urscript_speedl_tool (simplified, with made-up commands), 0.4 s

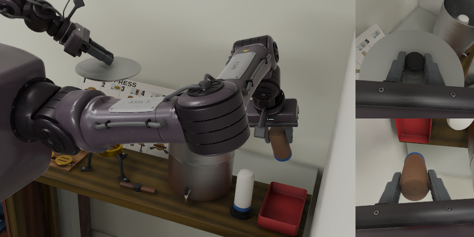R 264 537 956, 35 86 38, -92 22 33, 42. L -177 440 1202, 82 56 11, 14 0 -99, 29. Base. Camera 751, 2 46 89, 100 -4 0

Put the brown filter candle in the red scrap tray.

right: speedl(in_tool([0.112, -0.017, 0.177, 0.22, -0.29, 0.29]), a=5)
right: rq_move(183)
left: speedl(in_tool([0.000, 0.000, -0.001, 0.00, 0.00, 0.00]), a=5)
left: rq_move(253)
set_base([0.000, 0.000, 0.000])
